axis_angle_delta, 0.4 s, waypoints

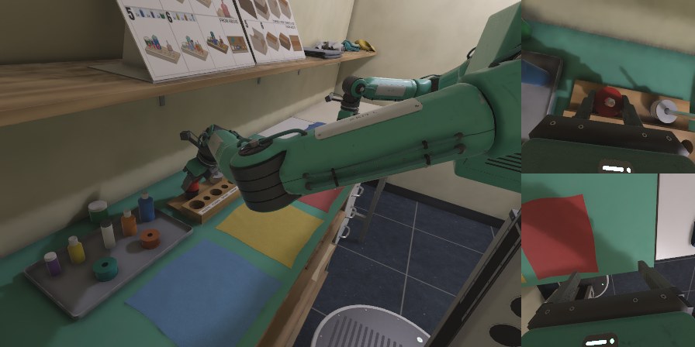R 446 -367 162, 0 0 -100, 0 -100 0, 110. L 779 151 63, 50 1 -87, 0 -100 -1, 47. Base. Camera 237 743 546, 39 -79 -48, -86 -49 10

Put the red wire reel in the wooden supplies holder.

right rotation: -1.00 -0.07 -0.02 0.1
left position: 0.0 0.1 -0.2; rotation: -0.09 -0.51 0.85 0.1; gripper: 3.7
base: 0.0 0.0 0.0
